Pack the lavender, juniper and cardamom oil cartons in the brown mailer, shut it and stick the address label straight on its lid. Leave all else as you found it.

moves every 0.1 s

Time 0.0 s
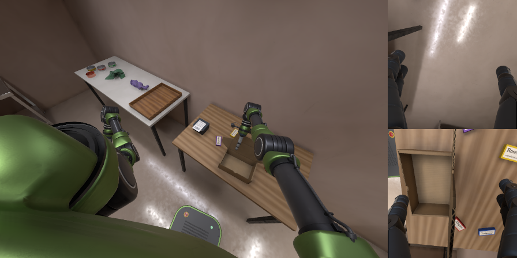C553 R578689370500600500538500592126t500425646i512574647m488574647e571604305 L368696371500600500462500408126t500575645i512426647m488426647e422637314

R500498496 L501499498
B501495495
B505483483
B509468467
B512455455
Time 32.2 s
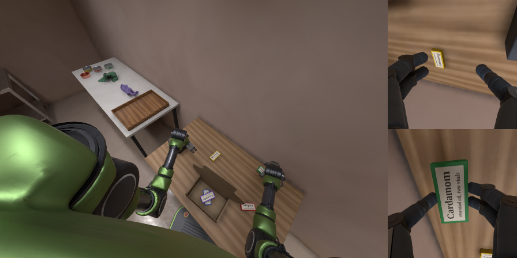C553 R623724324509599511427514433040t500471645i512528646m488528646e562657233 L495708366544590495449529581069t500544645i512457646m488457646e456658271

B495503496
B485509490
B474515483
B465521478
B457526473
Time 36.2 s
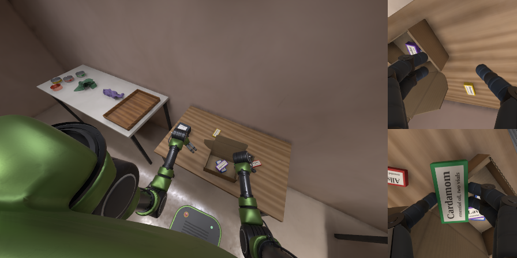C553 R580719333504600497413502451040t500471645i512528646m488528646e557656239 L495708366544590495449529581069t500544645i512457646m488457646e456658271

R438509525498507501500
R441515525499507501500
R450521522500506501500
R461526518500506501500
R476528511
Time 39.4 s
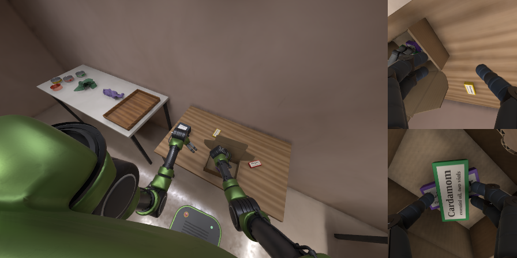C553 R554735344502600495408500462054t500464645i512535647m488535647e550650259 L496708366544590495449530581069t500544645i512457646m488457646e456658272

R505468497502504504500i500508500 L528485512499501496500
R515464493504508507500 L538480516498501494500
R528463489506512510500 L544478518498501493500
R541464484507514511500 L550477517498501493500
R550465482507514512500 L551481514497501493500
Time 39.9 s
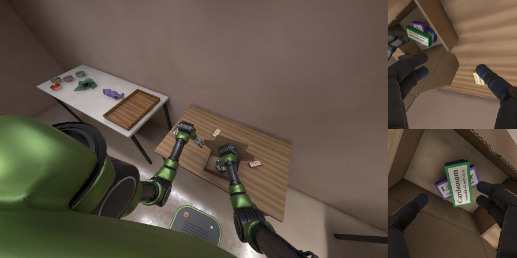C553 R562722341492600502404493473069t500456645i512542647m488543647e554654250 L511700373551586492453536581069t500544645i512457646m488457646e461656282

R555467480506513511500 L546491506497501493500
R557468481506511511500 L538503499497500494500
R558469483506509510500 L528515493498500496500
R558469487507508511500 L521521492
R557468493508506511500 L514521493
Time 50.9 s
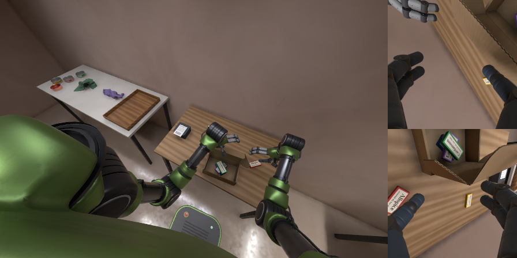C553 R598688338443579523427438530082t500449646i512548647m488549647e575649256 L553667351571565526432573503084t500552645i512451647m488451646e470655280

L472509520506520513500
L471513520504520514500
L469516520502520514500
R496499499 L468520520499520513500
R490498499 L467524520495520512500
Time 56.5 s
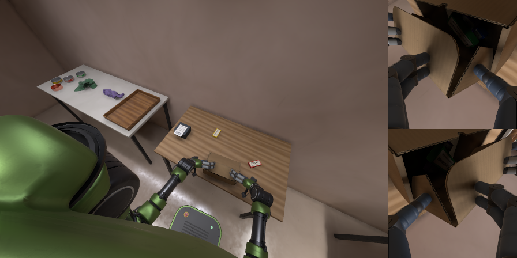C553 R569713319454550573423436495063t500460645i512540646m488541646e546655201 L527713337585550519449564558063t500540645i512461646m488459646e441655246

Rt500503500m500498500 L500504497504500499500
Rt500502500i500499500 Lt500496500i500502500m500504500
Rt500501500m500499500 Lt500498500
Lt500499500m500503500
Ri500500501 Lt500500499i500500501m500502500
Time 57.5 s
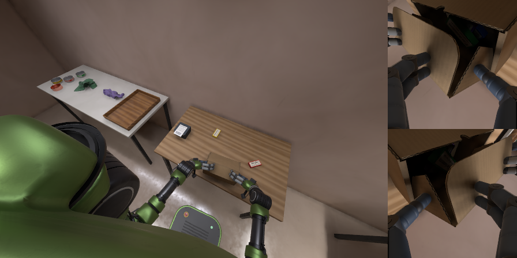C553 R569715319454549575422438493063t500460645i512540647m488541646e546655200 L527714336585548521450562560063t500540645i512461647m488460647e440655245

R500500501
Rt500502500i500498500
Rt500503500m500498500
Rt500504500i500497500
R500499500t500503500i500498500 L500500500499500500500
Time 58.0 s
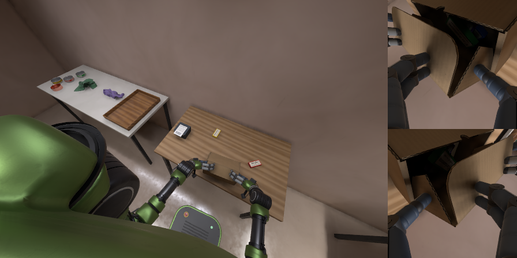C553 R569715319454549575422438493063t500460645i512540646m488541646e546655200 L527714336585548521450562560063t500541645i512460646m488460647e440655245

R502494499498502502500t500501500i500499500m500499500 L496500499498497502500m500501500
R505487499495504504500t500499500i500501500m500501500 L492499497496493503500t500501500i500499500m500499500
R511481505490507507500t500497500i500503500m500503500 L489499494494488505500t500503500i500498500m500498500
R517479511486510510500t500497500m500503500 L488499491493484506500t500503500i500498500m500498500
R519483516484511511500t500497500m500502500 L489499489493481507500
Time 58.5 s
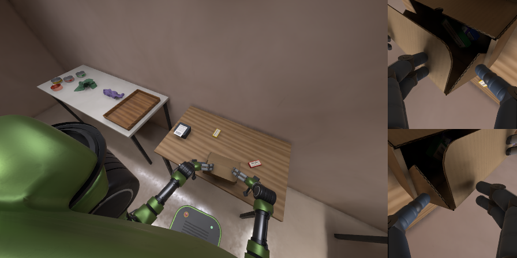C553 R573709321456553573428431507067t500458645i512542646m488543646e547655203 L523714334579555529439563548069t500543645i512457646m488458647e438654244

R518490517483512512500 L492498490495479508500
R511501516482512512500 L494498490496478508500
R504511514482512513500 L496499489496478507500
R499518512482512513500 L496499489496478507500
R497521510483512512500 L496499489496478507500
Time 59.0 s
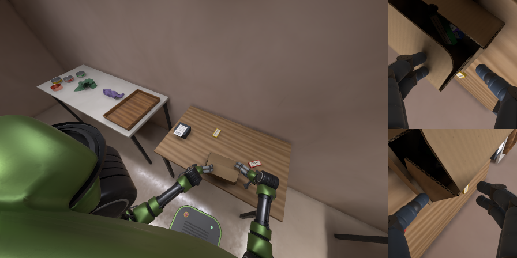C553 R576712327458563566445425536069t500456645i512542646m488543646e553658217 L521714330561564546422558522070t500544645i512456646m488457647e433654248

R496521508486510509500 L496499489495478507500i500502500
R496520506490507506500 L496499489496478507500
R497518504494505503500 L496499490496481507500i500503500
R497515502 L497499492497485506500
R497510500 L498499495498491504500i500504500
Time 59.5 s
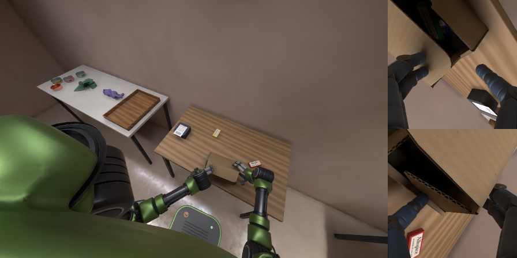C553 R575719329459567562454426549069t500457645i512543646m488543646e557658224 L519714326541572557414552496070t500544645i512455646m488457647e435655255

L499500497499495502500
Li500504500
R498503500t500497500
Rt500496500i500499501 L499500500
R498502500500500501500i500498501
Rt500494501
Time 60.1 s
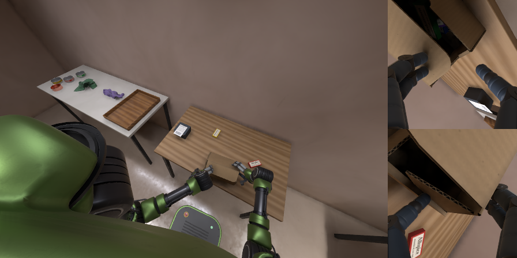C553 R575720329459567562454427550068t500459645i512544647m488543646e557658225 L519714326538572557414551494069t500544645i512457646m488457647e436656256

hold
Rt500493501i500497500
hold
L500501501
Rt500492500
hold
Rt500492500 Li500502501
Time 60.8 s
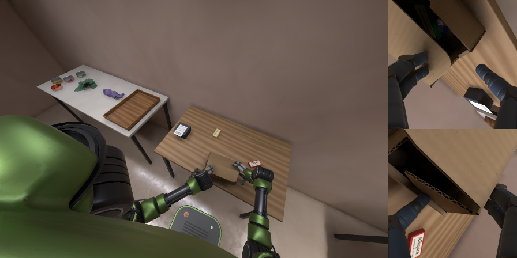C553 R575720329459568561454427550068t500458645i512543647m488543646e557658225 L519714327538572557414551494069t500544645i512458646m488457647e436656256

Rt500491500i500497500
Li500501501
Li500501500
Rt500491500
R498503499500500500500t500490500 L502499498499499498500
R498503499499500499500 L506497494499497494500
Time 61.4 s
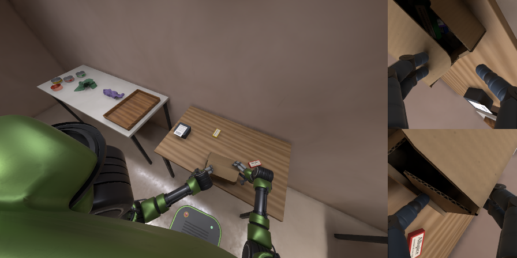C553 R575719329459568561454427550068t500457645i512543647m488543646e557658225 L519714326539572557415552493069t500544645i512459647m488457647e436656256

L514495488498495490500i500500499
R498503499 L523493481497493486500i500499500
Rt500490500 L532495476496492484500
Ri500499499 L540499474496492484500
Rt500490500 L544503474497493486500i500499500
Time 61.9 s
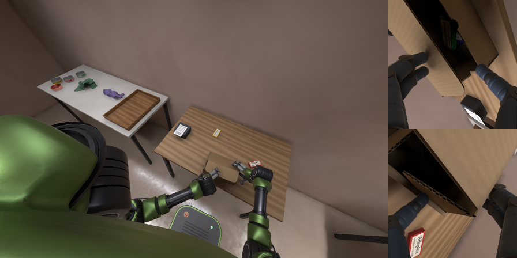C553 R575719330460569561453428551069t500457645i512542646m488543646e557658225 L531712318547566559428567483069t500544645i512458646m488457647e436656258

L545505476497495489500
Rt500489500i500499500 L540505479498496491500
L531504483498497493500
L521506488498498495500
L513510492
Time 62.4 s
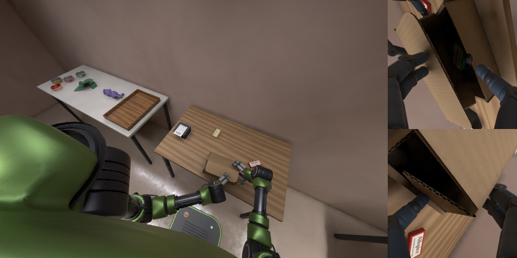C553 R575719330460569561453428551069t500456645i512543646m488543646e557658225 L545714311550562560437574477069t500544645i512457646m488457647e444657263

Ri500499501 L508515495
R498504499500499500500 L507519497
Rt500489500i500500501 L508521499
R498504498500499499500 L508522501
R498504498500498499500 L508522505
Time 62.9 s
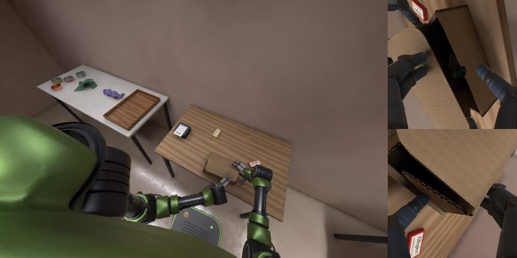C553 R575719330460569560452428551069t500456646i512543647m488543646e557658225 L548722310551562560437574477071t500544645i512457646m488455646e447658264

R497504498500498498500 L509521509
R497504498500496497500 L508518512m500502500
R496505498500494495500i500500499 L508516514m500503500
R494505497500491491500t500489500 L506513513
R493506497500489487500 L504511508
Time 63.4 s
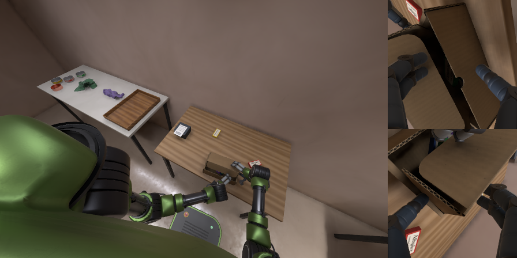C553 R573720329462573557443433547070t500456646i512543646m488543646e557658225 L551729315551562560437574477070t500544645i512457646m488457646e453658265

R492506496499488484500t500488500 L501509503m500502501
R492506496498488482500 L500507499
R493507496497489482500 L498506497
R493507496497491484500 L499504496m500498501
R493507497497493485500t500486499i500502501m500503500 L497500494m500495500
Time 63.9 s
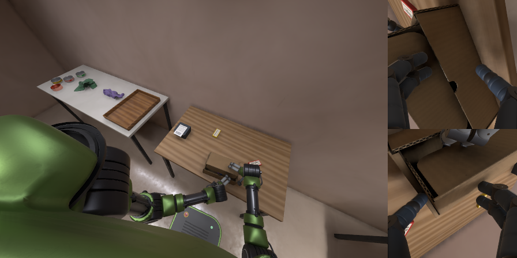C553 R571721329472582550423450540076t500450646i512544646m488543646e556658223 L551732314551562559437574477067t500544645i512457646m488463647e454658265

R492507497496494484500 L495495492m500494500
R491504499496494481500t500502499i500503501 L490487488m500492500
R490504498496494478500t500509500 L484480486m500491500
R491505498497494476500t500510500 L475473489m500490500
R492506498498494475500 L468468497m500498500
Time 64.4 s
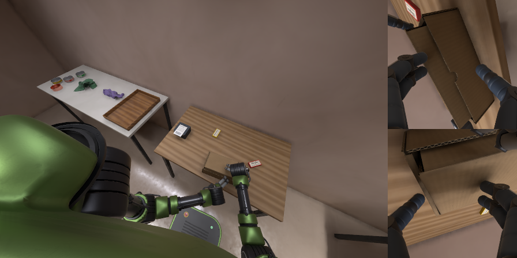C553 R569723328492589544410475535078t500451645i512547647m488545646e556658224 L544726310551562559437574476071t500544645i512457646m488454647e447658263

R493507497498494475500i500499500 L462468509499499499500t500491500i500509500m500510500
R494508497498495475500 L457475520497498498500t500488500i500512500m500512500
R495508497499496477500 L455485532496497497500t500488500i500512500m500512500
R496507498499497480500 L456492543495495497500t500488500i500512500m500512500
R498502498500497485500t500496500i500504500m500505500 L457497550496494497500t500488500i500512500m500512500
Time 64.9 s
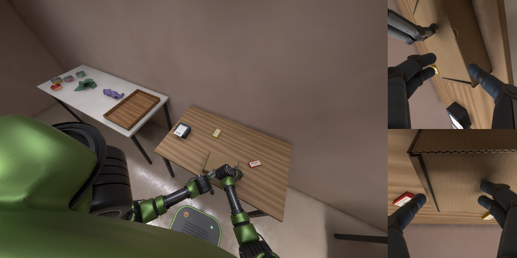C553 R568726328518588543405505530077t500452645i512547646m488545646e556658226 L528718321551564558440574470042t500529645i512471647m488469647e435655256

R499493498500498492500 L458500554498493497500t500488500i500512500m500512500
R503488500499499500500i500505501 L457502554499493497500t500495500i500506500m500511500
R506483504497499510500i500504500 L456503554501492496500t500496500i500505500m500505500
R509483507496499517500i500501500 L454503553502492496500t500499500i500501500m500501500
R511487509496498522500i500499500 L453503551503493495500t500491497i500506498m500504498
